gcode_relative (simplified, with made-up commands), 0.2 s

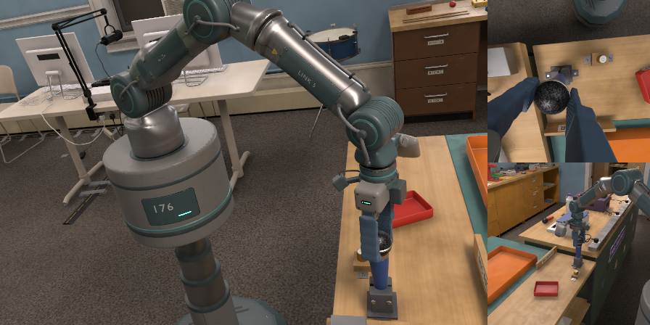R 557 443 160, 1 1 -100, -72 69 0, 50. Camera 1228 185 751, -88 3 -47, 14 97 -19

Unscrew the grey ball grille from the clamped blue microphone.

G91 G1 X-4.7 Y-8.8 Z0.1 A0.1 B-0.1 C23.6 S39.9
